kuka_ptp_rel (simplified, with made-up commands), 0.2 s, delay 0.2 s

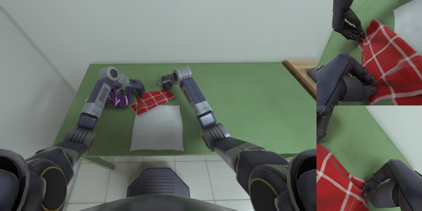R joints 2 41 -27 64 19 -64 -2, 630 -48 817, 0 0 -100, 91 42 0, 0, tips 16 40 125, 22 51 126, 8 50 127, -13 47 122, -28 49 109. L joints 24 43 -40 67 55 -76 -51, 572 116 816, 0 0 -100, -45 89 0, 0, tips 15 -40 126, 22 -52 126, 4 -53 126, -13 -47 122, -28 -49 110. Torso joints 561. Base. Head 0 56. Camera 104 0 1410, 56 0 -83, 0 -100 0

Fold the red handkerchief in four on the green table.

R: PTP_REL {A1 1.21, A2 1.21, A3 -1.57, A4 2.34, A5 0.98, A6 -2.83, A7 1.22}
L: PTP_REL {A1 0.16, A2 0.92, A3 0.31, A4 2.40, A5 0.09, A6 -2.27, A7 2.15}
